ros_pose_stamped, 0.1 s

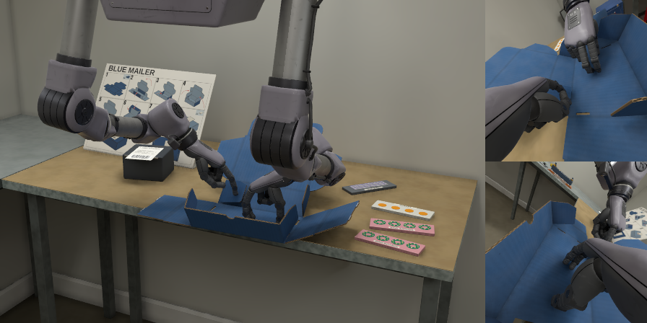R 246 -61 818, 1 0 -100, 8 100 0, 61, tips 15 9 125, 24 87 125, 5 85 125, -11 40 66, -27 38 59. L 294 115 839, -3 0 -100, -57 82 2, 0, tips 33 -78 95, 27 -112 120, 5 -41 64, -11 -38 58, -27 -36 55. Base. Camera -984 -604 1415, 85 42 -32, 44 -90 1
right_pose: {position: {x: 0.2465, y: -0.0608, z: 0.8176}, orientation: {x: 0.039, y: 0.999, z: 0.002, w: 0.003}}
right_gripper: {position: 0.0613}
right_thumb: {thumb_x: 0.0151, thumb_y: 0.0095, thumb_z: 0.1249}
right_index: {index_x: 0.0241, index_y: 0.0868, index_z: 0.1252}
right_middle: {middle_x: 0.0050, middle_y: 0.0846, middle_z: 0.1254}
right_ring: {ring_x: -0.0113, ring_y: 0.0400, ring_z: 0.0663}
right_little: {little_x: -0.0271, little_y: 0.0377, little_z: 0.0593}
left_pose: {position: {x: 0.2939, y: 0.1147, z: 0.8390}, orientation: {x: 0.298, y: -0.954, z: -0.003, w: 0.017}}
left_gripper: {position: 0.0000}
left_thumb: {thumb_x: 0.0326, thumb_y: -0.0781, thumb_z: 0.0946}
left_index: {index_x: 0.0266, index_y: -0.1118, index_z: 0.1201}
left_middle: {middle_x: 0.0050, middle_y: -0.0405, middle_z: 0.0639}
left_ring: {ring_x: -0.0113, ring_y: -0.0377, ring_z: 0.0584}
left_little: {little_x: -0.0268, little_y: -0.0362, little_z: 0.0548}
base: {forward: 0.0000, left: 0.0000, turn_left: 0.000}

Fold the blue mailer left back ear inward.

right_pose: {position: {x: 0.2439, y: -0.0607, z: 0.8105}, orientation: {x: 0.038, y: 0.999, z: 0.006, w: 0.002}}
right_gripper: {position: 0.0463}
right_thumb: {thumb_x: 0.0161, thumb_y: 0.0129, thumb_z: 0.1249}
right_index: {index_x: 0.0241, index_y: 0.0870, index_z: 0.1252}
right_middle: {middle_x: 0.0050, middle_y: 0.0830, middle_z: 0.1258}
right_ring: {ring_x: -0.0113, ring_y: 0.0400, ring_z: 0.0664}
right_little: {little_x: -0.0271, little_y: 0.0377, little_z: 0.0594}
left_pose: {position: {x: 0.2932, y: 0.1152, z: 0.8387}, orientation: {x: 0.298, y: -0.954, z: -0.004, w: 0.017}}
left_thumb: {thumb_x: 0.0327, thumb_y: -0.0774, thumb_z: 0.0950}
left_index: {index_x: 0.0267, index_y: -0.1119, index_z: 0.1212}
left_middle: {middle_x: 0.0050, middle_y: -0.0406, middle_z: 0.0637}
left_ring: {ring_x: -0.0112, ring_y: -0.0378, ring_z: 0.0583}
left_little: {little_x: -0.0267, little_y: -0.0362, little_z: 0.0549}
